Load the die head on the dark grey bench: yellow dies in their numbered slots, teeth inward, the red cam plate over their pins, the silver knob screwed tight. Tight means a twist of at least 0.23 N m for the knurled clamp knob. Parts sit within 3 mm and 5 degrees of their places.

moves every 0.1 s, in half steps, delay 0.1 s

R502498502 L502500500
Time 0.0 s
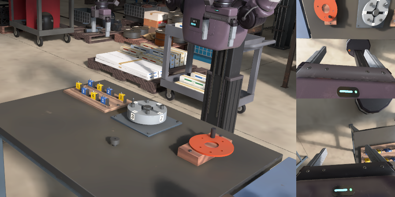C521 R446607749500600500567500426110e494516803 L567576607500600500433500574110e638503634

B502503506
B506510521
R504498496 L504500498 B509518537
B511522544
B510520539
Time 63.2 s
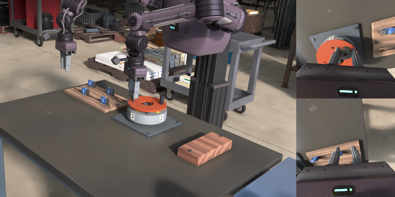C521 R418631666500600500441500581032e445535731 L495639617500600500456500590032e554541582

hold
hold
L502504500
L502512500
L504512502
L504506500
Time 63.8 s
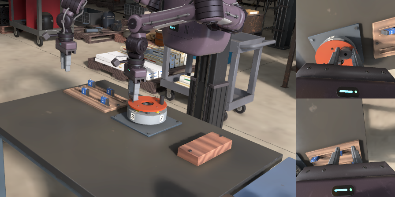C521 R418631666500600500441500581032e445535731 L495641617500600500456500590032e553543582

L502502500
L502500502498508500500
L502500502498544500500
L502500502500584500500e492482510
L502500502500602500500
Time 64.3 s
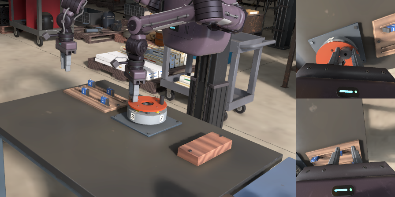C521 R418631666500600500441500581032e445535731 L495641617500600500478500598032e553541583

L502500502498604500500e490478512
L502500502500604500500
L502500500500604500500e492474514
L502500500500604502500
L502500500500604502500
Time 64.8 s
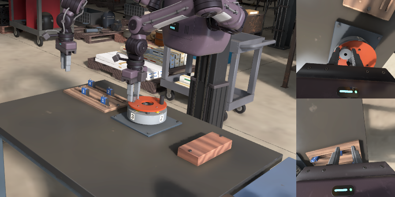C521 R418631666500600500441500581032e445535731 L495641617500600500570500571032e551534586

L502500500500606500500e488476518
L502500500500606500500
L502500500500604502500e496492506
L502500500500604500500
L502500500500604500500e496504500
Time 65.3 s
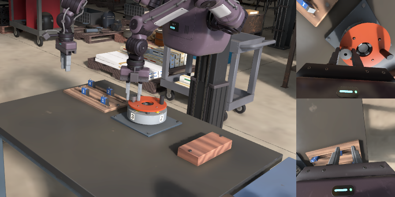C521 R418631666500600500441500581032e445535731 L495642617500600500598500478032e550529589

L502500500500604500500
L502500500500604500500e498506500
L500500500500604500500e498508498
L500500500500604500500e496508498
L500500500500604500500
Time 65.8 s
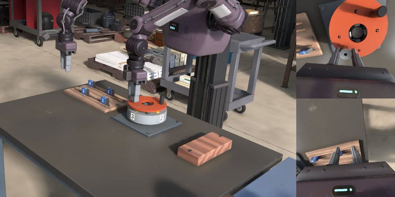C521 R418631666500600500441500581032e445535731 L495642617500600500534500406032e550529589

L500500500500604500500e496504500
L500500500500604500500
L500500502500604500500e496506500
L500500502500606500500
L500500502500606500500e496506500
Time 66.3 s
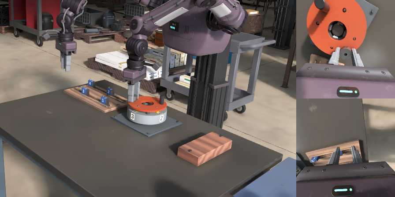C521 R418632666500600500441500581032e445535731 L495642617500600500439500421032e550529589

L500500502500604500500
L500500502500604500500e496506500
L500500502500604500500
L502500502500604500500
L502500502500598500500
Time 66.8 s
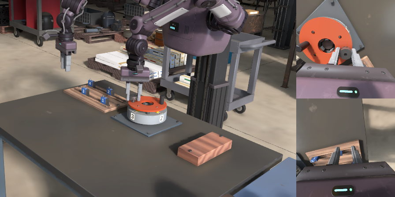C521 R418631666500600500441500581032e445535731 L495642617500600500400500510032e549527590

L502500502500560500500
L502500502500520500500
hold
hold
L502500502500498500510
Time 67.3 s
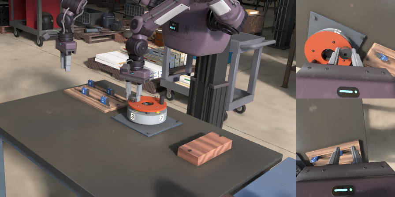C521 R418631666500600500441500581032e445535731 L495642617500600500411500545032e549525592

L502500502500498500509
hold
hold
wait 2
L502498500500476500500
L502498500500432500500
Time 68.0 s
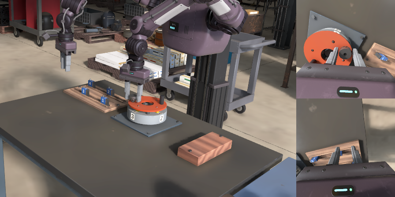C521 R418631666500600500441500581032e445535731 L494642617500600500410500543041e549526591

L504498500500402500500
L504500500500394500500
L502500498500392500500
L502498500500392500500e502522488
L504498500500394500500
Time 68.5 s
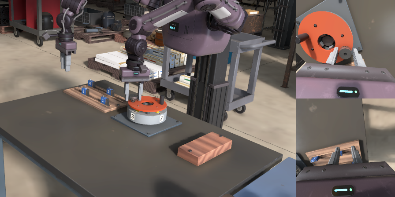C521 R418631666500600500441500581032e445535731 L494642617501600500412501452041e551533586

L504500502498394500500
L502500500500394500500
L502498500500394502500
L504498500500394500500
L504500500500392500500e500522494
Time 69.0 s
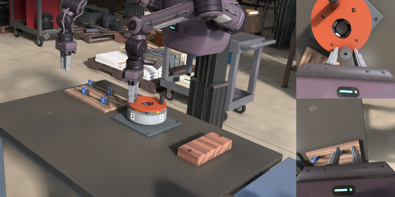C521 R418631666500600500441500581032e445535731 L494642617500600500496500400041e553541582

L502500500500392500500
L502498502500394500500
L502498502500394500500e498512498
L504498500500392500500e498496502
L502498500500394500500
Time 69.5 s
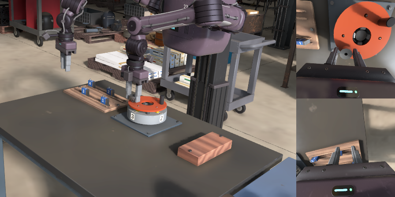C521 R418631666500600500441500581032e445535731 L495642617500600500584500445041e553544581

L502498502500394500500e496502502
L502500500500392500500e496498502
L504500500500394500500e496500502
L504498500500394500500e498496502
L502498500500392500500
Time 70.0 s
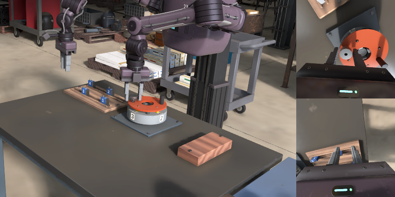C521 R418631666500600500441500581032e445535731 L495642617500600500590500543041e553544581

L502498502500392500500e494506502
L502498500500394500500e496498502
L504498500500394500500e498496502
L504500500500392500500e498496502
L502498500500394500500
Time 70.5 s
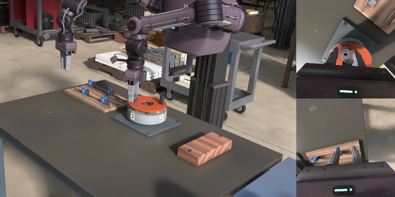C521 R418632666500600500441500581032e445535731 L495642617500600500509500600041e553544581

L502498500500394500500
L502500500500416500500e500516496
L502500500500462500500
L504498502500492500500
L504498502
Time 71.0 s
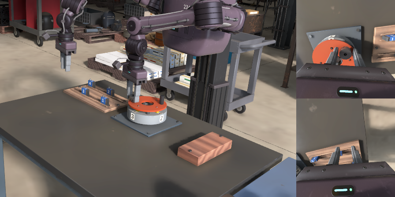C521 R418631666500600500441500581032e445535731 L494642617500600500444500583041e553547581

hold
L502500500500500500494
hold
L502500500500500500494
L504498500
L504498500500500502494
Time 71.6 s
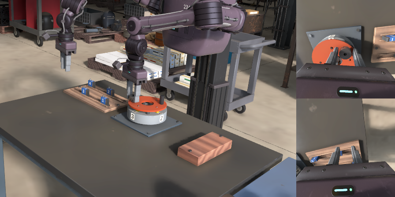C521 R418631666500600500441500581032e445535731 L494642617500600500444500583035e553547581

hold
L502498500500500500494
hold
L502500502500500500494
hold
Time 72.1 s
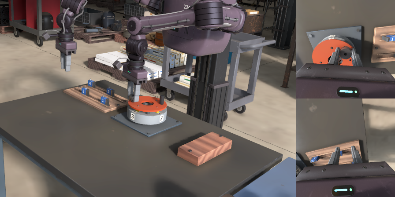C521 R418631666500600500441500581032e445535731 L495641617500600500443500583031e554547581

L502500502500526500494
L502500502500570500500
L502500502500598500500e492482508
L502500502500604500500
L502500502500606500500e492478510
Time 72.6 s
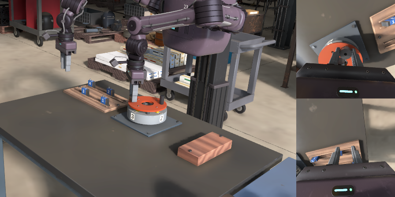C521 R418631666500600500441500581032e445535731 L495641617500600500496500600031e553543582

L502500500500608500500
L502500500500608500500
L502500500500606500500e492476512
L502500500500606500500
L502500500500606500500
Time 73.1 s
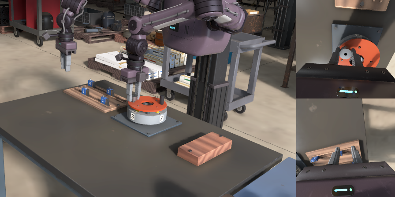C521 R418631666500600500441500581032e445535731 L495642617500600500583500555031e552536584

L502500500500606500500e490474516
L502500500500608500500
L502500500500608500500
L502500500500606500500
L500500500500606500500e492490510
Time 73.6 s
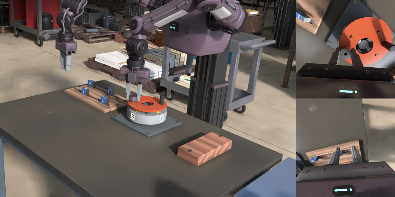C521 R418631666500600500441500581032e445535731 L495642617500600500590500457031e550530588

L500500500500606500500e496500502
L500500500500608502500e496504500
L500500500500608502500e498502500
L500500500500606500500e496504500
L500500500500606500500e496504500
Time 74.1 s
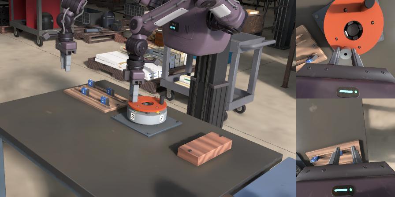C521 R418631666500600500441500581032e445535731 L495642617501600500509500400031e550529589

L500500502500606502500e498502500
L500500502500608502500e498502502
L500500502500608500500e498502500
L500500502500606500500e498508496
L500500502502606500500
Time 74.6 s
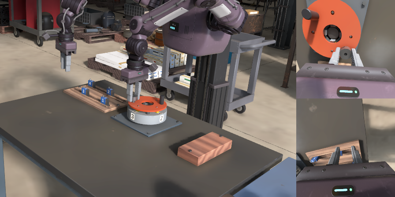C521 R418631666500600500441500581032e445535731 L495642617500600500419500441031e550529589

L500500502502606500500e498504500
L500500502500608500500
L502500502500608500500
L502500502500582500500
L502500502500538500500
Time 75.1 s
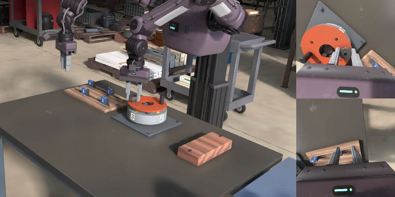C521 R418631666500600500441500581032e445535731 L495642617500600500407500537031e549526591

hold
hold
L502500502500500500510
hold
hold
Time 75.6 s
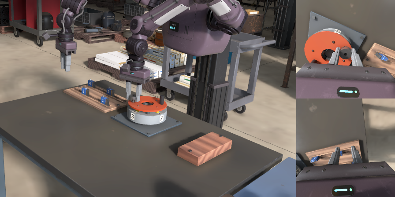C521 R418631666500600500441500581032e445535731 L495642617500600500411500546031e549526591

L502500502500498500500
L502498500500490500500
L502498500500454500500
L504498500500414500500
L504500498500396500500
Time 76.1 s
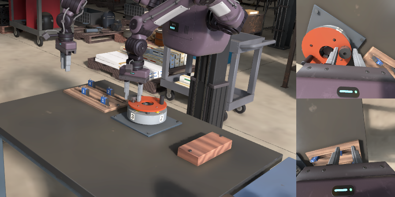C521 R418631666500600500441500581032e445535731 L494642617500600500401500512041e550529589

L502500498500394500500
L504498500500394500500
L504498500500392500500
L502500502500392500500
L502500502500394500500
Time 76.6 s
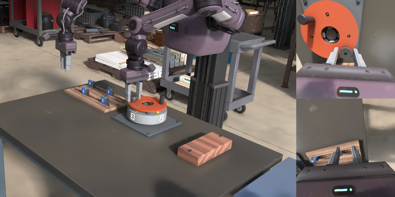C521 R418631666500600500441500581032e445535731 L495642617501600501439501421041e552537584

L502498500498394500500
L504498500498394500500e502520492
L504500500500394502500
L502500500500392500500
L502500500500392500500
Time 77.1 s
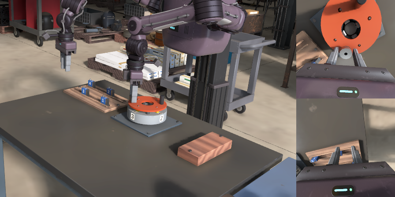C521 R418631666500600500441500581032e445535731 L494642617500600500536500407041e553544581

L502498500500394500500e498506500
L504498500500394500500e496494504
L504498502500394500500e496500502
L502500502500394500500e496498502
L502500500500392500500
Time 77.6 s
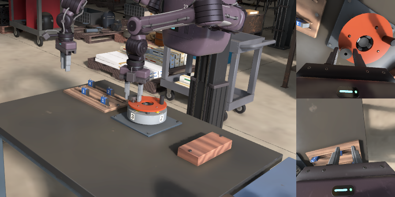C521 R418631666500600500441500581032e445535731 L495642617500600500599500483041e553544581

L502498500500392500500e496502502
L502498500500394500500e494498504
L504498500500394500500e496502502
L504500500500392500500e498496502
L502500500500392500500
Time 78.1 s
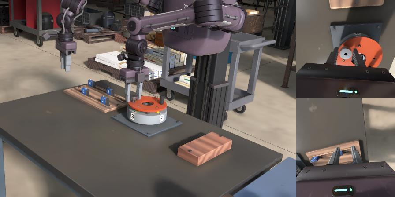C521 R418631666500600500441500581032e445535731 L495642617500600500565500576041e553544581

L502498502500394500500e496502502
L504498500500394500500e498494502
L504498500500394500500
L502498500500392500500
L502500500500400500500e500518496
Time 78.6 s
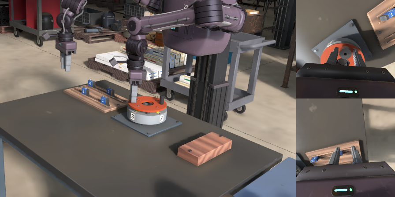C521 R418631666500600500441500581032e445535731 L495642617500600500468500595041e553547581

L502500500500438500500
hold
hold
hold
L502498502500500502494
hold
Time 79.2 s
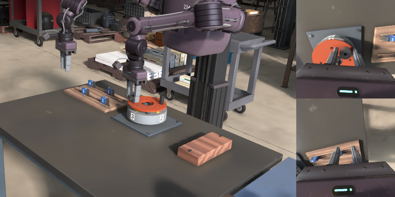C521 R418631666500600500441500581032e445535731 L494642617500600500444500583041e554548580

L504500500500500500494
L504500500500500500494
hold
L502498500
L502498500500500500494
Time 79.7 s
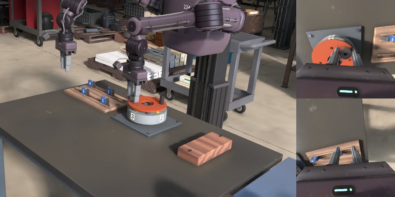C521 R418631666500600500441500581032e445535731 L495642617500600500443500583033e554548580

L502498502500500500494
hold
L502498502500500500494
L502498502500524500500
L502498502500568500500
L502498502500596500500
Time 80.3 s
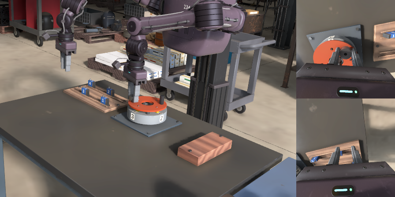C521 R418631666500600500441500581032e445535731 L495642617500600500465500594032e554547581

L502498500500602500500e494476508
L502498500500604500500
L502498500500604500500
L502498500500604500500e492478510
L502498500500604500500
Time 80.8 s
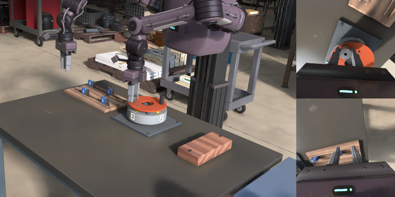C521 R418631666500600500441500581032e445535731 L495642617500600500560500580032e552541583

L502498500500604500500
L502498500500604500500e490478514
L502498500500604500500
L502498500500604500500
L502498500500604500500e490474518
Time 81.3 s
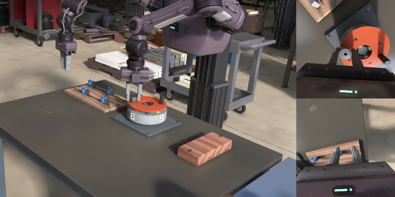C521 R418631666500600500441500581032e445535731 L495642617500600500600500492032e551534585

L502498500500604500500
L502498500500602500500
L502498500500602500500e494494506
L500498500500604500500
L500498500500604500500e494502502
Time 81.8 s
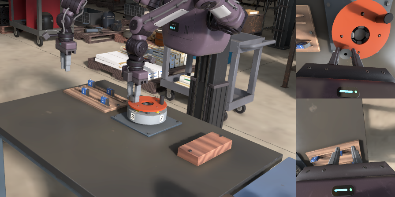C521 R418631666500600500441500581032e445535731 L495642617500600500548500412032e550529589

L500498500500604500500
L500498500500604500500e498506498
L500498500500606502500
L500498500500604502500e498502500
L500498502500604500500
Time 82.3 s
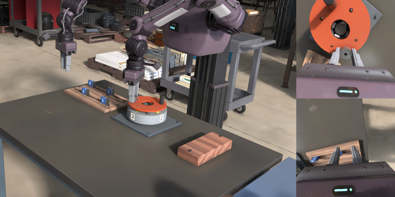C521 R418631666500600500441500581032e445535731 L495642617501600500451500413032e550529589

L500498502500604500500e498506498
L500498502500580502500
L502498502500538502500
hold
L502498502500500500500
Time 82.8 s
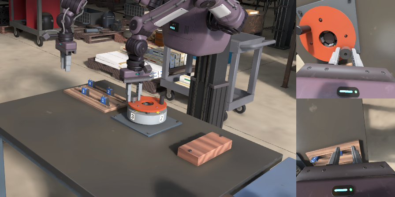C521 R418631666500600500441500581032e445535731 L495642617500600500412500453032e550529589

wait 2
L500498502500534500500e496504500
L500498502500570500500e498506498
L500498502500582500500
L502498502500584500500
L502498502500584500500
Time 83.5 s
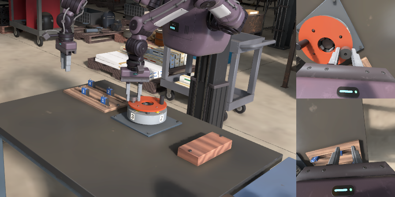C521 R418631666500600500441500581032e445535731 L495642617500600500400500501032e549528590

L502498502500578500500
L502498502500548500500
L502498502500516500500
hold
hold
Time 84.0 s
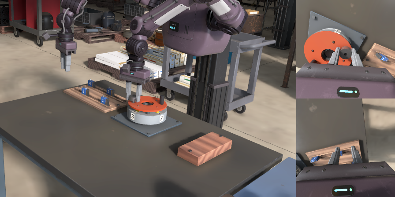C521 R418631666500600500441500581032e445535731 L495642617500600500411500545032e549525592

L502498502500500500510
hold
hold
L502498502500498500500
hold
hold
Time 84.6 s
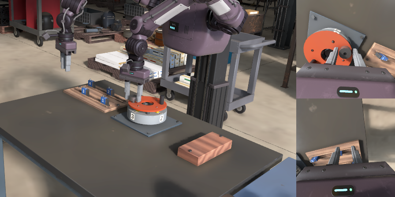C521 R418631667500600500441500581032e445535731 L494642617500600500411500545042e548525592

L504500498500474500500
L502500498500432500500
L502498500500402500500
L504498500500394500500
L504500500500394502500e504526484
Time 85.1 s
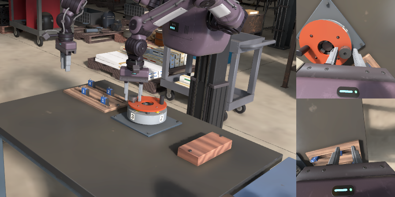C521 R418631666500600500441500581032e445535731 L494642617501600500402501481042e550531588

L504500500500392502500
L504498500500392500500
L502500502500394500500
L502500500500394500500
L502498500500394500500e504522490
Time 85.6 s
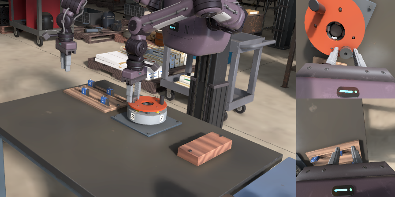C521 R418631666500600500441500581032e445535731 L495642617500600500466500406042e552538584

L502498500500394500500
L502500500500392500500
L504500500500392500500
L504498502500394500500e502520494
L502498500498394500500
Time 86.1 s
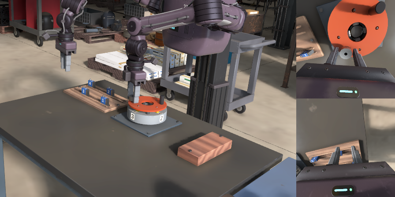C521 R418631666500600500441500581032e445535731 L495642617500600501563500422042e553544581

L502498500498394500500e496500502
L502500502500394500500
L502498502500394500500e496498502
L504500500500392500500e498494502
L504500500500392500500
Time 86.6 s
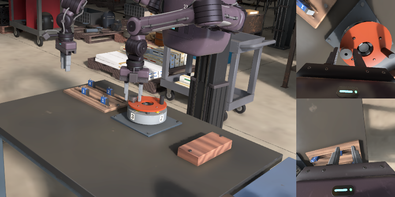C521 R418631666500600500441500581032e445535731 L494642617500600500599500514042e553545581

L502498500500394500500e498500500
L502498500500394500500
L502498500500394500500e498494502
L504500500500392500500e496494504
L502498500500392500500
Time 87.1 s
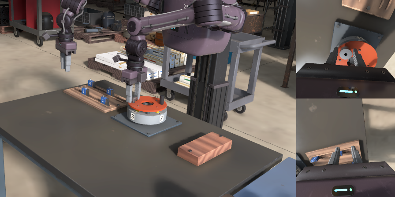C521 R418632666500600500441500581032e445535731 L494642617500600500539500592042e553544581

L504500502500394500500e496502502
L504500500500394500500
L502498500500394500500e502512496
L504498500500416500500
L502498500500462500500
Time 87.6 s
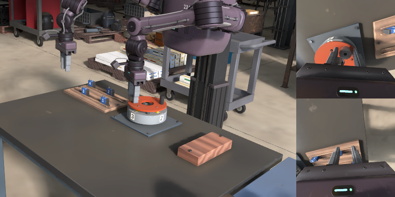C521 R418631666500600500441500581032e445535731 L495642617500600500447500585042e553547581

L502500500500492500500
hold
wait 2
L504498502500500500494
hold
L502498500500500502494
